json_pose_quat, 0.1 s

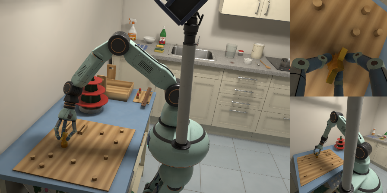R 516 198 62, 1 49 -87, 100 -1 0, 30, tips 0 -23 147, 20 12 147, -19 11 147. Base. Camera -31 1292 869, 12 -90 -42, -98 -18 10
{"arm": {"position": [0.516, 0.198, 0.062], "rotation": [0.177, -0.687, -0.681, -0.180], "gripper": 0.030, "thumb": [0.000, -0.023, 0.147], "index": [0.020, 0.012, 0.147], "middle": [-0.019, 0.011, 0.147]}, "base": [0.000, 0.000, 0.000]}

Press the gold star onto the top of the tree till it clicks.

{"arm": {"gripper": 0.008, "thumb": [0.000, -0.012, 0.145], "index": [0.009, 0.005, 0.144], "middle": [-0.008, 0.005, 0.144]}}
